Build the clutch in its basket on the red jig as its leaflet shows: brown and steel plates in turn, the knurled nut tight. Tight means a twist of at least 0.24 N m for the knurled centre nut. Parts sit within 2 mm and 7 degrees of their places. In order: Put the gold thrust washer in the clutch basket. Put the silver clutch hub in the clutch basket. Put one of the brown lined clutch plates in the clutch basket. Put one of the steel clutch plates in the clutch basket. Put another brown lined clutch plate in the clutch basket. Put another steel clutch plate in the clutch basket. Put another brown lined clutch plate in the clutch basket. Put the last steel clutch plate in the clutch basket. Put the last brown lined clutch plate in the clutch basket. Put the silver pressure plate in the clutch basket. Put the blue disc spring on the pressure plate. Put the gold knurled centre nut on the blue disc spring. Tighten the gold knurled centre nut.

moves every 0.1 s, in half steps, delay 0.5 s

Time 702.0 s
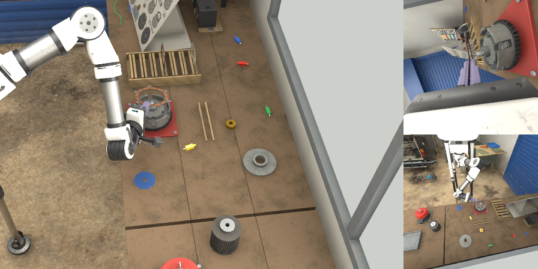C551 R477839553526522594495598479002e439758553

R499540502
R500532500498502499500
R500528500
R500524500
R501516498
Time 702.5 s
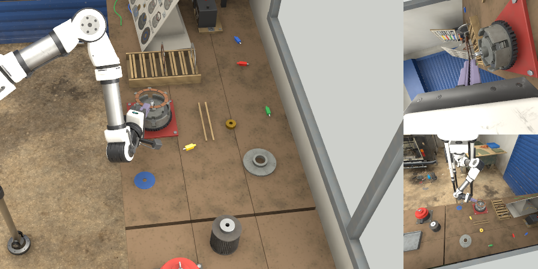C551 R477842554526522594494597478002e440761553

hold
R500500500
hold
R499500502500500500510
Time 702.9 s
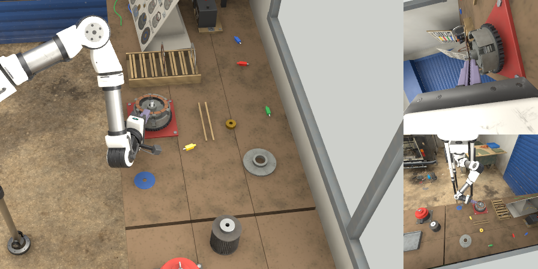C551 R477848554527523594494597478002e441766552

R500500500500500500506
hold
hold
hold
hold
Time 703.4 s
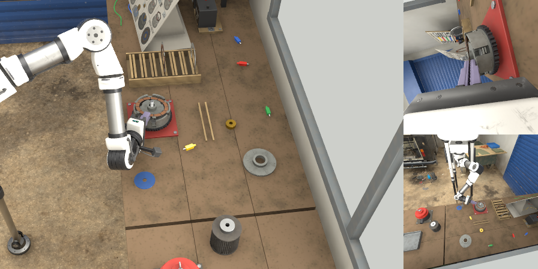C551 R477850554527523594494597477002e441767552

hold
hold
R498498492
R495496482
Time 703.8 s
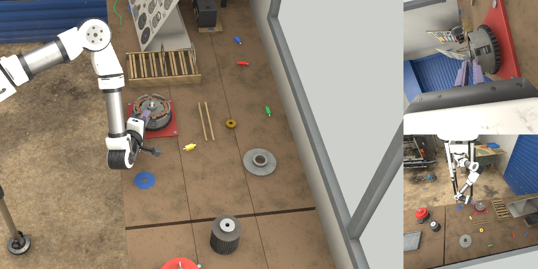C551 R477850554527523594494597478006e441767552

R493492475
R493490471499498497514
R500484468493492488500e507496486
R510478471487486477500e503486488
R526472494482478463500e493486507
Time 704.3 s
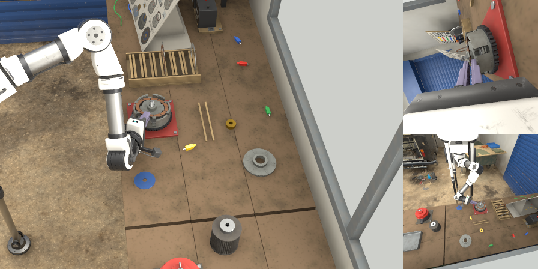C551 R477849552527523594494597477006e442767551

R537472523477470455500e481490528
R547474552476466450500e472492541
R551478567478466446500e469492542
R555480579481464446500e469500542
